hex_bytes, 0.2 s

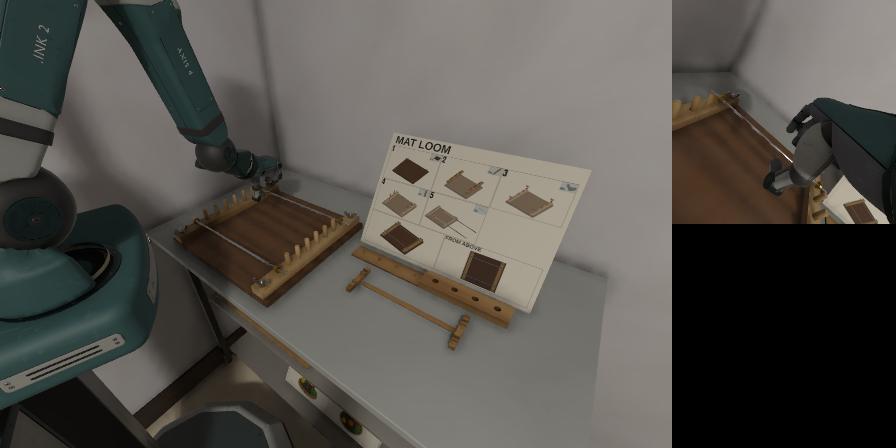R -193 384 728, 4 96 27, 49 -25 84, 32, tips 16 14 108, 16 79 109, 6 43 74. Base. Camera 526, -2 57 82, 100 4 0

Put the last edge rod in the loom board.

7FB7F67F0800800800AC3800800800800800800800800800800800800
